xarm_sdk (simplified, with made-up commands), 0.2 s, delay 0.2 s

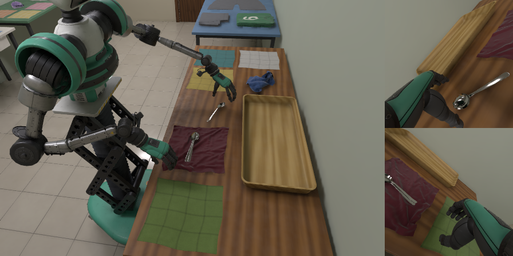R 334 -203 901, 9 1 -100, 100 0 9, 50, tips 15 14 124, 21 79 125, 4 79 125, -13 80 122, -28 81 110. L 531 350 847, 6 -2 -100, -91 42 -6, 96, tips 15 12 123, 21 -101 126, 4 -106 125, -12 -106 122, -28 -102 103. Base. Camera 575 -858 1680, -14 74 -66, 99 15 -3
right.set_servo_cartesian([334.3, -202.9, 901.3, 174.9, -0.4, 90.2])
right.set_gripper_position(442)
right.move_thumb(14.6, 14.1, 124.3)
right.move_index(21.0, 78.9, 125.4)
right.move_middle(3.7, 79.2, 125.3)
right.move_ring(-12.8, 80.2, 122.0)
right.move_little(-28.0, 81.2, 109.6)
left.set_servo_cartesian([531.3, 349.6, 846.6, -176.4, 0.1, -114.8])
left.set_gripper_position(850)
left.move_thumb(14.9, 11.8, 123.1)
left.move_index(20.5, -101.2, 125.6)
left.move_middle(3.8, -105.7, 125.2)
left.move_ring(-12.4, -105.9, 121.8)
left.move_little(-28.0, -102.1, 103.3)
base.move(0.0, 0.0, 0.0)

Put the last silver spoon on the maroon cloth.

right.set_servo_cartesian([334.2, -202.8, 901.3, 174.9, -0.4, 90.2])
right.set_gripper_position(441)
right.move_thumb(14.7, 13.9, 124.3)
right.move_index(20.9, 78.2, 125.5)
right.move_middle(3.7, 78.4, 125.2)
right.move_ring(-12.8, 80.4, 122.0)
right.move_little(-28.0, 81.3, 109.6)
left.set_servo_cartesian([530.3, 350.1, 845.8, -176.4, 0.1, -114.8])
left.set_gripper_position(823)
left.move_thumb(15.0, 5.6, 124.3)
left.move_index(21.0, -102.0, 125.2)
left.move_middle(3.8, -103.9, 125.2)
left.move_ring(-12.4, -102.4, 121.6)
left.move_little(-28.1, -101.6, 103.9)
